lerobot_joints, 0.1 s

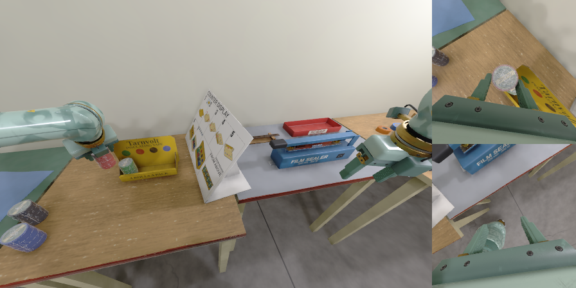R joints 122 87 -97 130 134 -118 -88, 369 -385 1072, 17 -3 -98, -17 -99 0, 70. L joints 119 56 -117 110 94 -100 -48, 542 372 1025, 40 41 -82, 71 -71 -1, 51. Torso joints 317. Base. Camera 159 -4 1363, 77 -4 -64, -5 -100 0
{"right_j1.pos": 122.2, "right_j2.pos": 87.3, "right_j3.pos": -97.5, "right_j4.pos": 129.8, "right_j5.pos": 133.7, "right_j6.pos": -118.4, "right_j7.pos": -88.2, "right_grip.pos": 64, "left_j1.pos": 119.3, "left_j2.pos": 56.0, "left_j3.pos": -117.3, "left_j4.pos": 110.1, "left_j5.pos": 93.9, "left_j6.pos": -99.8, "left_j7.pos": -47.9, "left_grip.pos": 47, "t1.pos": 317.0, "forward.pos": 0.0, "left.pos": 0.0, "turn_left.pos": 0.0}

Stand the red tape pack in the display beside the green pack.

{"right_j1.pos": 122.4, "right_j2.pos": 87.4, "right_j3.pos": -97.4, "right_j4.pos": 129.8, "right_j5.pos": 134.0, "right_j6.pos": -118.6, "right_j7.pos": -88.0, "right_grip.pos": 64, "left_j1.pos": 119.9, "left_j2.pos": 47.0, "left_j3.pos": -119.0, "left_j4.pos": 109.7, "left_j5.pos": 97.4, "left_j6.pos": -101.0, "left_j7.pos": -39.0, "left_grip.pos": 43, "t1.pos": 316.1, "forward.pos": 0.0, "left.pos": -0.1, "turn_left.pos": 0.0}
